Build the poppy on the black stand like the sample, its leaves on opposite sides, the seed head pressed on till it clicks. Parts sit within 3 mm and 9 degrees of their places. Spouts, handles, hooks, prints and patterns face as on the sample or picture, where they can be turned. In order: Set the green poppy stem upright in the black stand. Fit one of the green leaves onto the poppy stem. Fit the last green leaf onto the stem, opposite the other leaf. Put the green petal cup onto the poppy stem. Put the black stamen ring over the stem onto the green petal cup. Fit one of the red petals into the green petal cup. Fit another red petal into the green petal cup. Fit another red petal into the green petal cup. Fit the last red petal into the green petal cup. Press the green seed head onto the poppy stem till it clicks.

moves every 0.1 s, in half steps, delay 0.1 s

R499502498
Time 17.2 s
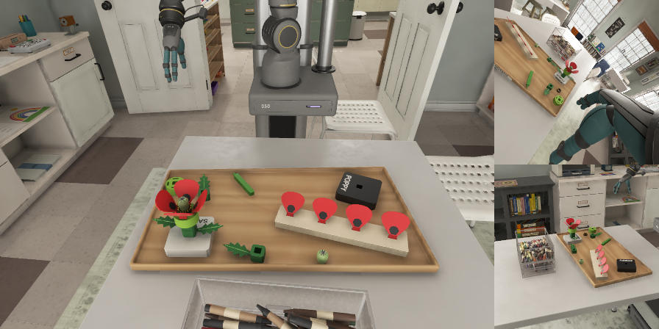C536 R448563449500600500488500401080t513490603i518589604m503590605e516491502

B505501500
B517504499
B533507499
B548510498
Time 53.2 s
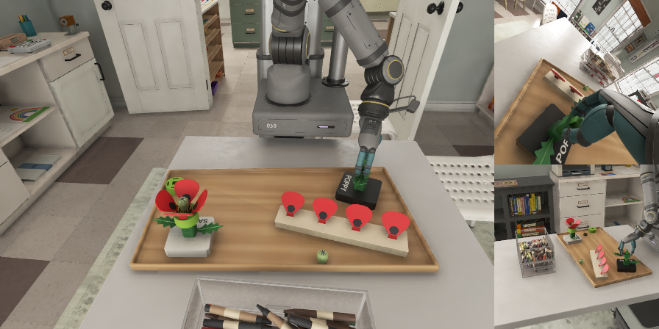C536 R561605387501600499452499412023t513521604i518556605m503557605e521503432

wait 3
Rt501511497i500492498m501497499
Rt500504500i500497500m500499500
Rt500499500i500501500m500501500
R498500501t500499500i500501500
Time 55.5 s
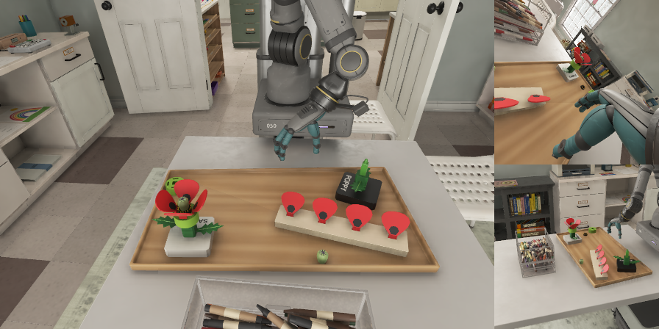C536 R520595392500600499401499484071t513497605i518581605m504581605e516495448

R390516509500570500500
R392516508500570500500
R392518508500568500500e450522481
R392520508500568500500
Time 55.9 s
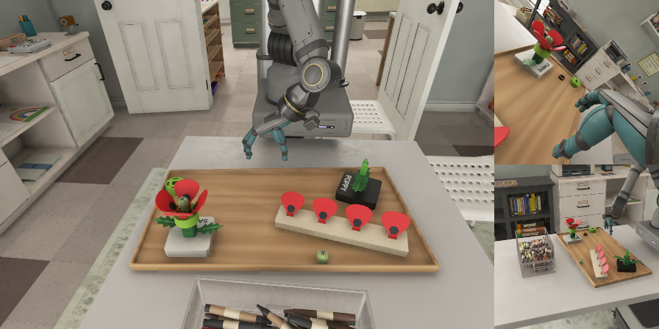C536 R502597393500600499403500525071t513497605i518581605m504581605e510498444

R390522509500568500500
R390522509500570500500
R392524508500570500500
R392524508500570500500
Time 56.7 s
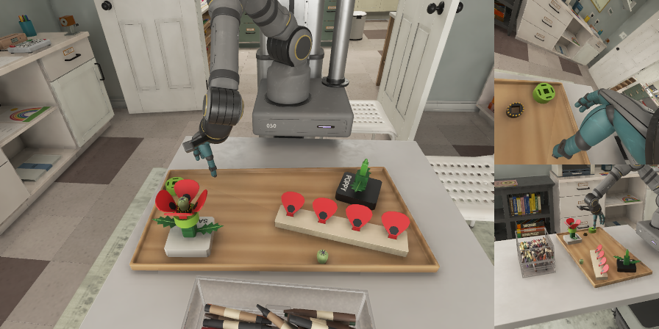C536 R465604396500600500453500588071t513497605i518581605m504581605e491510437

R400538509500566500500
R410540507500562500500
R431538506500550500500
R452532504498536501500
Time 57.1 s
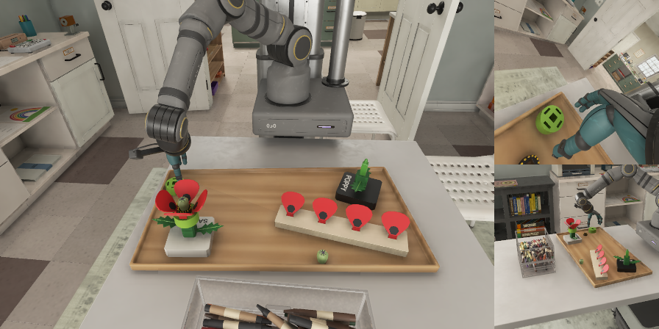C536 R448610398501600500490500599071t513497605i518581605m504581605e482522434

R475520501498520501500
hold
hold
hold
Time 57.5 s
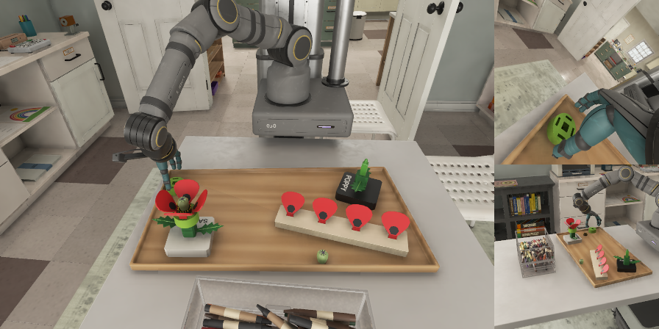C536 R444613398501600499502501600071t513497605i518581605m504581605e478529432

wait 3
R503502501
hold
hold
R500502500
hold
hold
R500510500t500504500i500494500m500495500
R500518500
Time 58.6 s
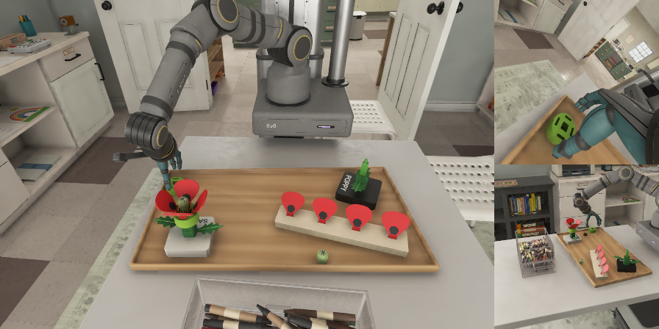C536 R444613398500600499502501600071t513497605i518581605m504581605e478529433

R499530498t500504500i500494500
R497536499503498501500t500503500i500494500m500495500
R497536499t500504500i500494500m500495500
R500530500i500494500m500495500
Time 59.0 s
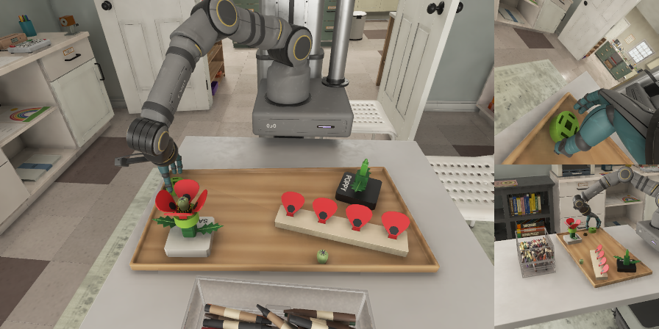C536 R444617398501600500502500600060t513502605i518574605m504576605e478531432

R500518500t500504500i500495500m500495500
Rt500503500i500495500m500495500
Rt500504500i500495500m500495500
R500502500i500495500m500495500
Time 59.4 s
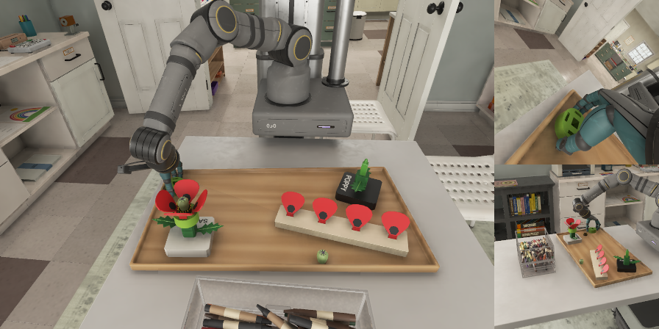C536 R444620398500600500501500600050t513506605i518567605m504569605e477533431

Rt500499500i499500500m500495500
Ri500501500m500495500
Rt500504500i500498500m500499500
Rt500511499i500494499m500499499
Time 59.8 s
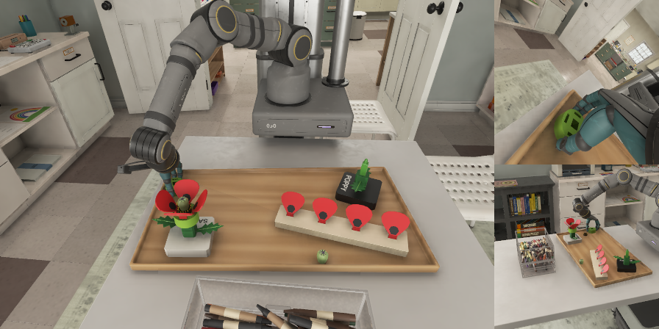C536 R444620398500600500501500600047t513505605i518566605m504565606e477533431

Rt501517499i500490499m500498499
Rm500496499
Ri499490499m500494499
hold
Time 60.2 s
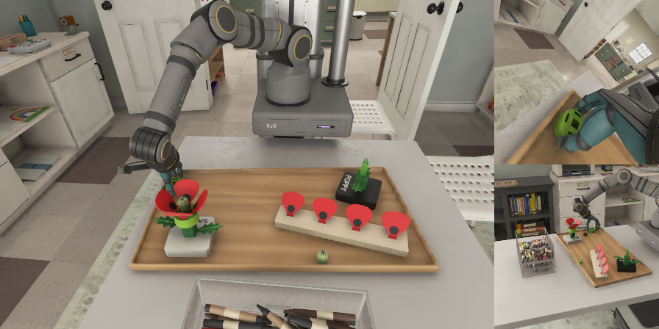C536 R444620398500600500501500600044t513508605i518564605m504566605e477533431

hold
R504492499
R510482498500498500500
R533462498500490500500
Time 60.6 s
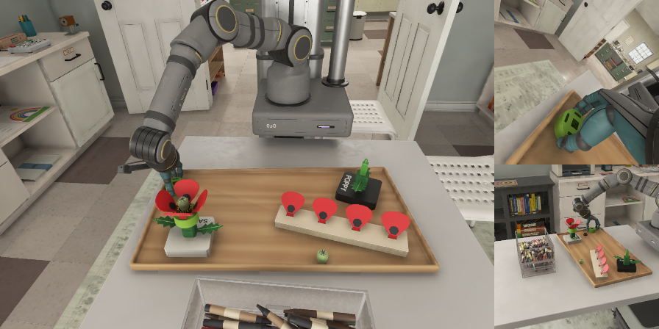C536 R444620398500600500501500600044t513508605i517564606m504565605e477533431

R561448495500484500500
R591440492500476500500
R613442488500472500500
R628450486500470500500
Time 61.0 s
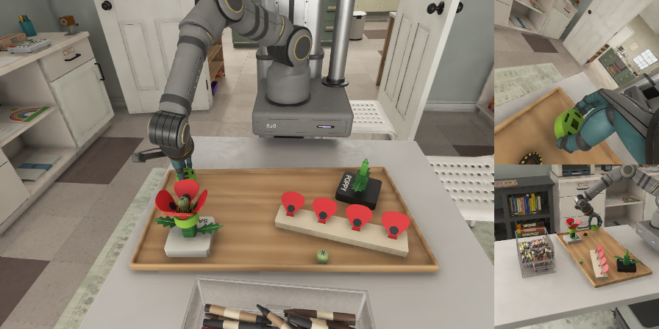C536 R455611397500600500491500600044t513508605i517564606m504565605e481524433

R634454486501468497500t500515498i500490498
R635460488501468497500
R635462488501468497500
R637466487502470499500
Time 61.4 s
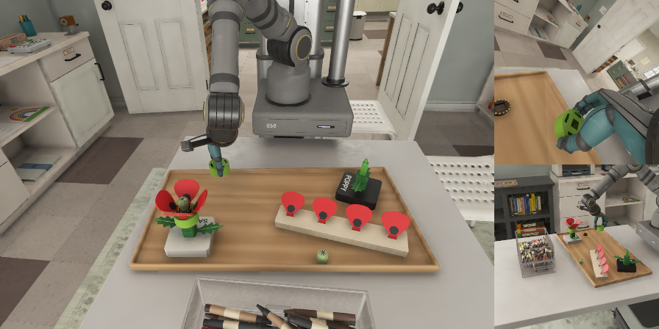C536 R477603395500600500472500596044t513508604i518564605m504565605e491513434

R639466486502470499500
R639470486502468499500
R639470486500468500500
R637474489500468500500
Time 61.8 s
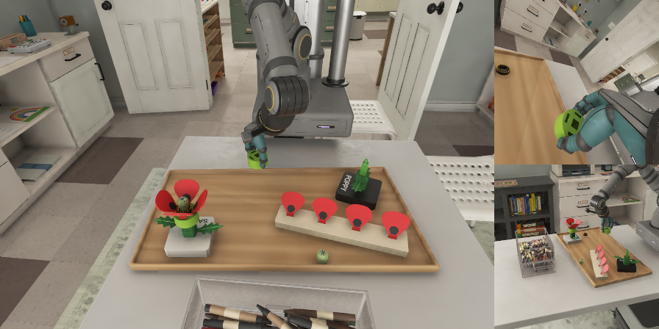C536 R501597393500600501455499589044t512508604i518564605m504565605e500507433

R639474488502470499500
R639476488501470497500
R639478486501468497500
R639482486499468498500e549518466
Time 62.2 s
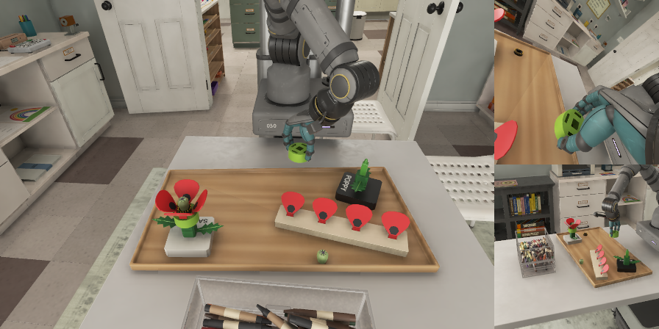C536 R525592391500600501440499580044t512507604i518564605m504565605e509506430

R639486486500468500500
R635494488500470500500
R624502488500472500500
R598510492500478500500
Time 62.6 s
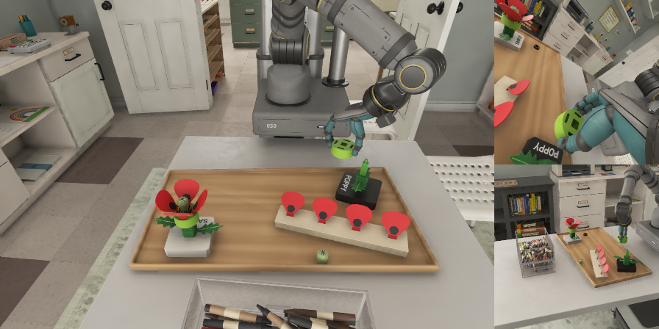C536 R548589388499600501426499567044t512507604i518564605m504565605e518510423

R567514495502484499500
R535510497
R514506499499496498500
R502502499
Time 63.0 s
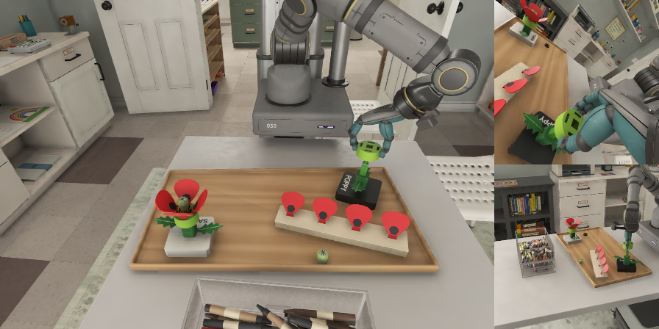C536 R560591387499600502420498560044t512507604i518564605m504565605e526516418

hold
hold
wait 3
R496502500
hold
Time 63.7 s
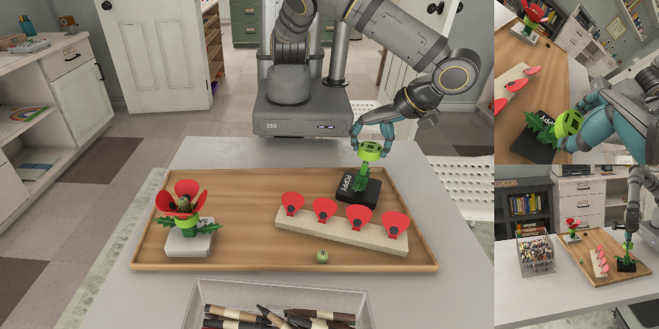C536 R560591387499600501420499560044t512507604i518564605m504565605e527516419

hold
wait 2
R498506501
R498510501t502515499
R497518503501502502500
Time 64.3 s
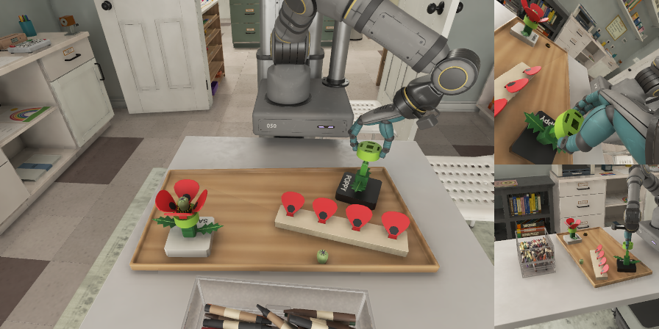C536 R560591387499600501420499560044t512507604i518564605m504565605e526515419

R497522503
R497526503501504502500
R498528501
R498534501500500500500
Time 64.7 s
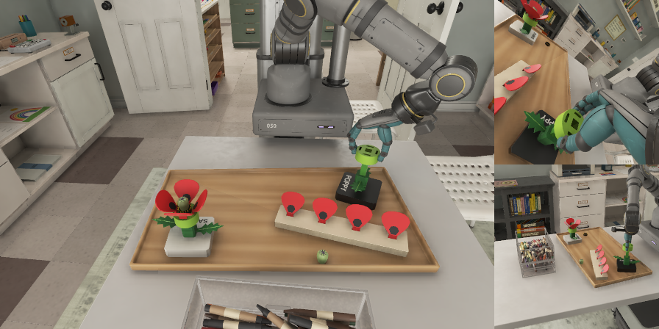C536 R559594388498600501420498560044t513507604i518563605m504564605e527517418

R497540499
R496546501499496498500
R498546501
R498534501
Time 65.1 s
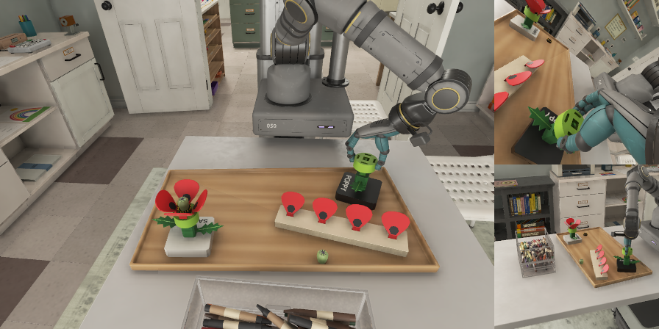C536 R559600388498600501420498560044t513507604i518563605m504564605e527520416

R498522501
hold
hold
hold
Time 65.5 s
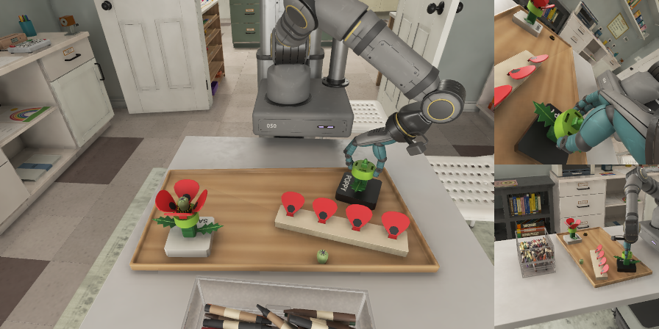C536 R559605388499600501420499560044t513507604i518563605m504564605e527521415

Rt500508500i500495500m500498500
R497502499t500499500i500499500m500499500
Ri500501500m500501500
R497500499t500499500i500502500m500502500
R500492500t500499500i500503500m500503500
R498478501500498500500t500498500i500503500m500503500
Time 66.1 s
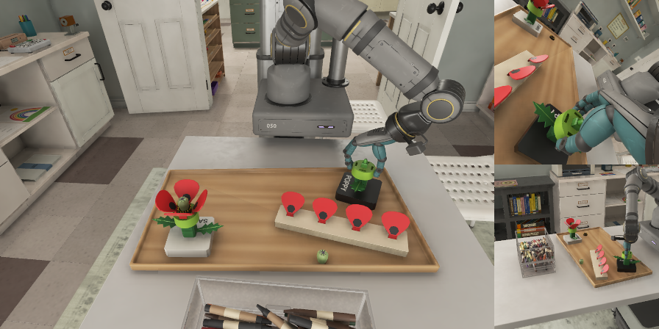C536 R559604388499600501420499560048t513505604i518565606m504566606e527521415

R489456500500492500500t500494500i500510500m500509500
R473440498500482500500t500496500
R443440497500466500500t500499500
R413450493500450500500t500502500
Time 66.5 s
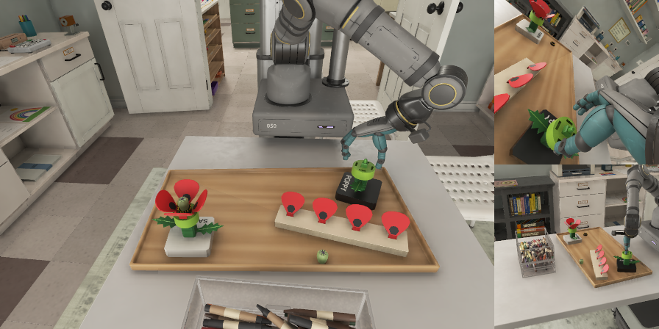C536 R557597388499600501416499555061t513501605i518574606m503574606e526517417

R384472494500438500500t500503500
R370492491500432500500
R362508492500430500500
R359518491500430500500
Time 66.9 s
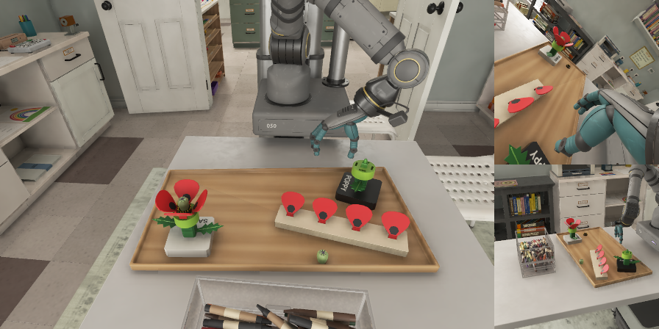C536 R538592387499600500402499522059t513503605i518575606m503575606e517506428

R360522493500430500500e464454587
R361526490501430502500e475460585
R363528491501430502500e484468579
R363532491501430502500
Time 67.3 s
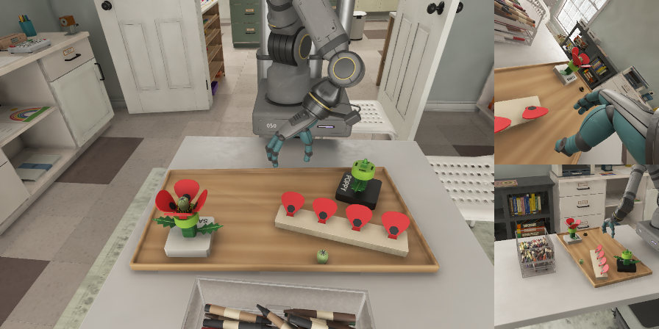C536 R514595385500600500402500481059t513503605i518575606m503575606e510498442

R363534491500430500500
R363536491500430500500
R363536490499430498500
R363538491499430498500
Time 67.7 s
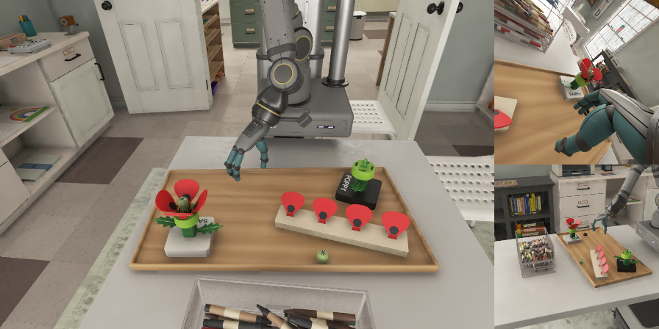C536 R491601384499600501418500443059t513503605i518575606m503575606e507496452

R363540490497430499500
R363544491498430501500
R368546492498434501500
R377546493500438500500
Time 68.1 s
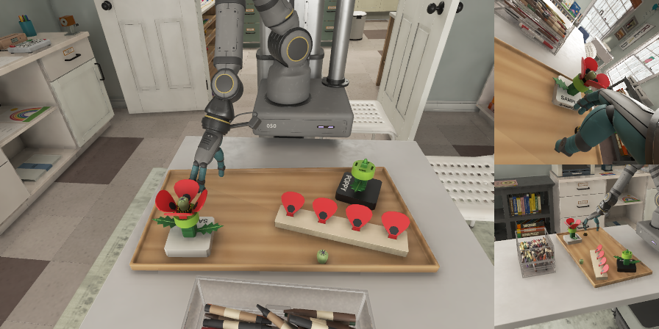C536 R469607382500600500448500414059t513503605i518575606m503575606e495500454

R403542495500450500500
R432534497500464500500
R463520499500480500500
hold
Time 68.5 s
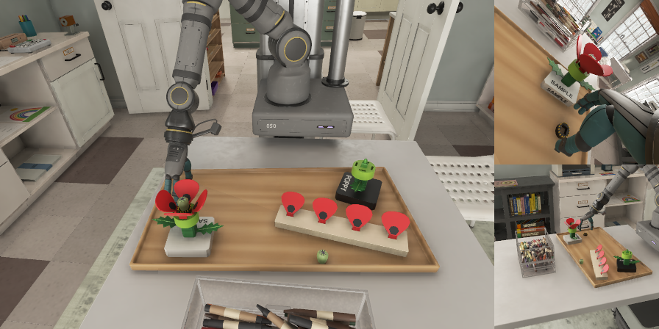C536 R453613382500600500475500403059t513503605i518575606m503575606e481510456

hold
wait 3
R501504497
R503504497
hold
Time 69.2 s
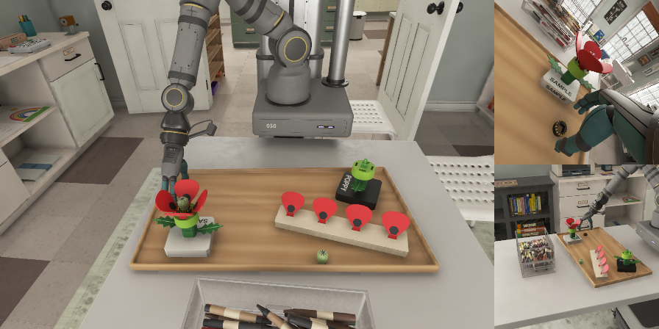C536 R452614382500600500477500403059t513503605i518575606m503575606e479511456

hold
hold
hold
R500506500t499505500i500496500m500495500
R500512500
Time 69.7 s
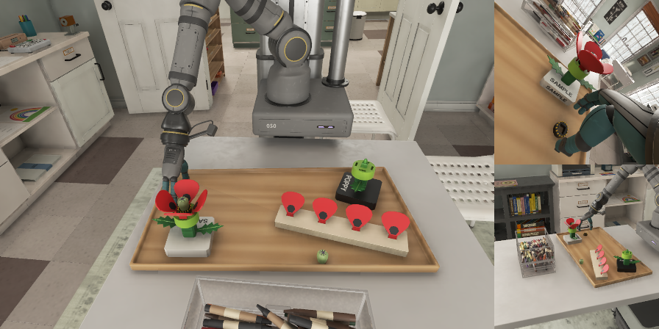C536 R452614382500600500477500403059t513503605i518575606m503575606e479511456

R500520500m500495500
R498524501t500504500i500496500m500495500
R498526501498500501500t500504500i500496500m500495500
R498526501t500504500i500496500m500494500
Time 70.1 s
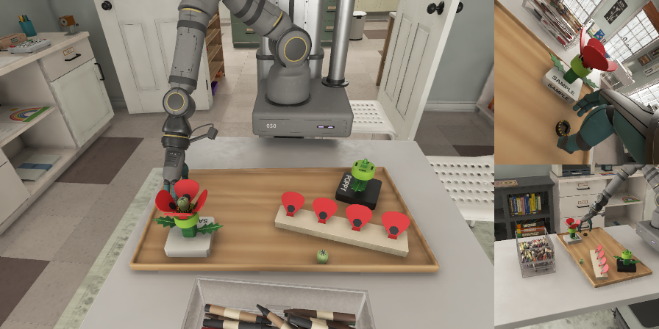C536 R452616382500600500477500403048t512509605i518570606m504569606e478513456

R500524500t500504500i500496500m500494500
R500524500t500504500i500495500m500494500
R499520498t500504500i500495500m500494500
R499516498t500504500i500494500m500494500
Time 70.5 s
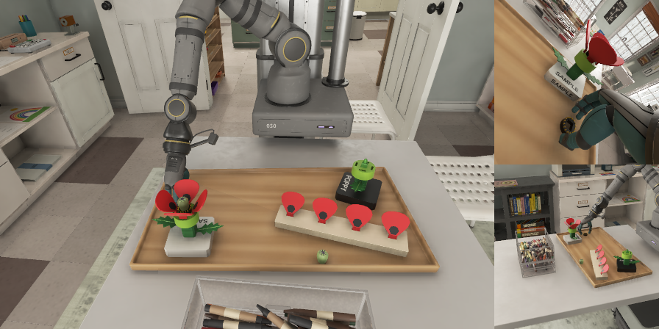C536 R452620382500600500477500403037t513513605i518565606m504562606e474516457

Rt500504500i500494500m500494500
Rt500504500i500494500m500494500
Rt500505500i500494500m500494500
Rt500505500i500494500m500494500
